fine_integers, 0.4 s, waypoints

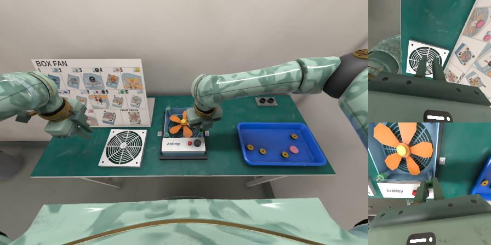R 405 -73 107, 0 -1 -100, 25 -97 0, 17. L 378 340 141, -1 0 -100, 100 -1 -1, 16. Base. Camera 153 -1 563, 53 -1 -85, -2 -100 0
40477,-7272,10718,31131,3876,-84,1659,37767,34040,14139,-22349,-22034,145,1555,0,0,0

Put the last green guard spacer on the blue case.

40399,-7358,10185,31170,3973,-61,0,37748,34029,14085,-22348,-22035,145,1555,-2,2,0
